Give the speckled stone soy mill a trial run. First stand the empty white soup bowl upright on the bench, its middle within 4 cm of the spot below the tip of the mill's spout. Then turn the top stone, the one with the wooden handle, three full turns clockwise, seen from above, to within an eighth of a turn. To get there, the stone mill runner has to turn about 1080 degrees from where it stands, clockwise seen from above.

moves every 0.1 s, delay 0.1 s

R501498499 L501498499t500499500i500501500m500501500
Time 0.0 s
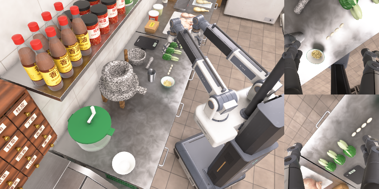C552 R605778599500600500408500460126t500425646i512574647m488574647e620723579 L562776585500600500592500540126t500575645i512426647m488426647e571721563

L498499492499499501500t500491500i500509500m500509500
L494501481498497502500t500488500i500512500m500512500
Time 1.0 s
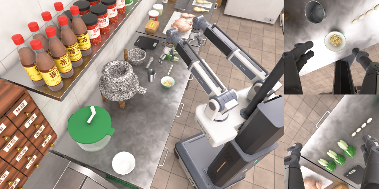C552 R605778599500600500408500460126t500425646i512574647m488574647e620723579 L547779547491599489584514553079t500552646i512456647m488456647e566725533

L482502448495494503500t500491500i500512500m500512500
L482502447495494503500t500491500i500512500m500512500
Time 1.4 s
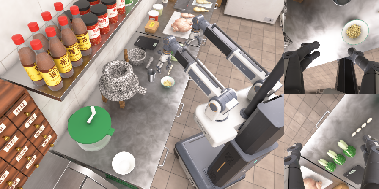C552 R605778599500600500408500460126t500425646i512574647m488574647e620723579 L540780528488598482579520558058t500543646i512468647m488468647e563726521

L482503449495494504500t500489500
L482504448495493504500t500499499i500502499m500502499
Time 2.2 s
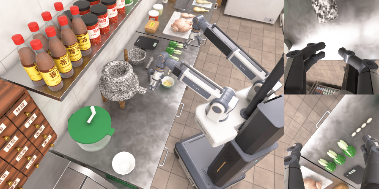C552 R605778599500600500408500460126t500425646i512574647m488574647e620723579 L524785486482593467564537568020t500519642i512482644m488482644e555733492

L479507450494493505500
L479508450494494505500i500495501m500495501
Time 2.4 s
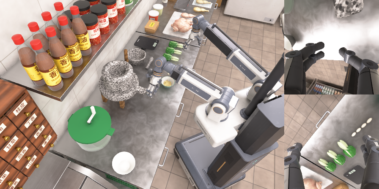C552 R605778599500600500408500460126t500425646i512574647m488574647e620723579 L519787475481591463559541570034t500526645i512475646m488475646e552735486

L479508451495494504500
L478508451495494504500
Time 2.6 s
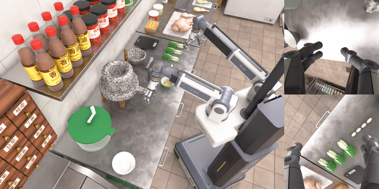C552 R605778599500600500408500460126t500425646i512574647m488574647e620723579 L514789465480589459555545571039t500528645i512473646m488473646e549738480

L478509451495494504500
L478509451495494504500
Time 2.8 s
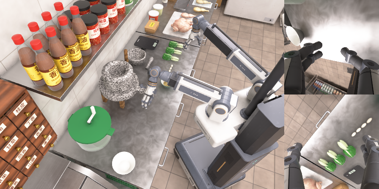C552 R605778599500600500408500460126t500425646i512574647m488574647e620723579 L508791452480586454549550572039t500529645i512472646m488472646e544742471

L478509451496494504500
L478509451496495504500
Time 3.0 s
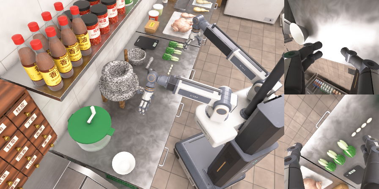C552 R605778599500600500408500460126t500425646i512574647m488574647e620723579 L504793442480585450545553572039t500529645i512472646m488472646e540744465

L479509451496495504500
L478509451495495504500
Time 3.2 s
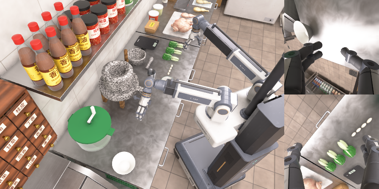C552 R605778599500600500408500460126t500425646i512574647m488574647e620723579 L499796432480583448541556572039t500529645i512472646m488472646e536747458

L478509451495494504500
L478509451495494504500
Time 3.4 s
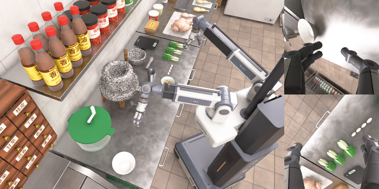C552 R605778599500600500408500460126t500425646i512574647m488574647e620723579 L494798422480580444536559572039t500529645i512472646m488472646e531749452

L479510451496494504500
L479510451495494504500
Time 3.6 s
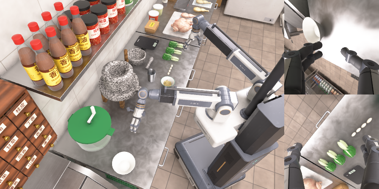C552 R605778599500600500408500460126t500425646i512574647m488574647e620723579 L489800411481578441531562572039t500529645i512472646m488472646e526752446

L480512453494493505500
L481513456493492506500
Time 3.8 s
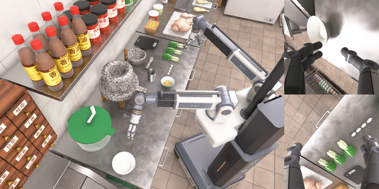C552 R605778599500600500408500460126t500425646i512574647m488574647e620723579 L486802404481576438528565571039t500529645i512472646m488472646e524754442

L487511468494493506500
L494505484
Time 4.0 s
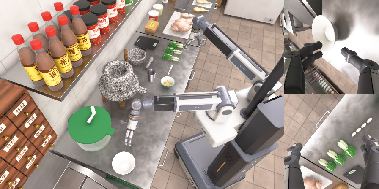C552 R605778599500600500408500460126t500425646i512574647m488574647e620723579 L481805394482572432519570569039t500529645i512472646m488472646e518760436

hold
hold
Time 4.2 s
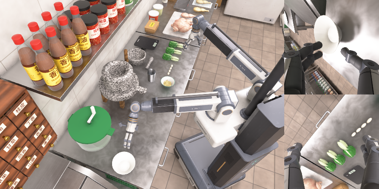C552 R605778599500600500408500460126t500425646i512574647m488574647e620723579 L481806393482571432518571568039t500529645i512472646m488472646e517761435

hold
hold
hold
